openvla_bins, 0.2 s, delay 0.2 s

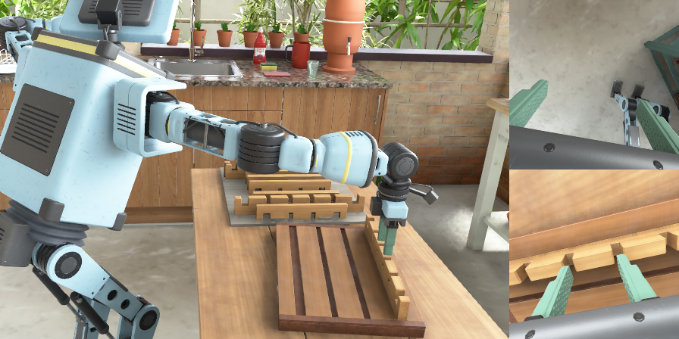R 309 174 1240, -4 93 37, -2 37 -93, 56. L -560 -322 2003, -5 93 37, 77 27 -58, 110. Base. Camera 706, 5 -93 -37

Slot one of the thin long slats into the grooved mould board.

120 120 148 129 113 122 130 128 128 128 128 128 128 255 128 128 128
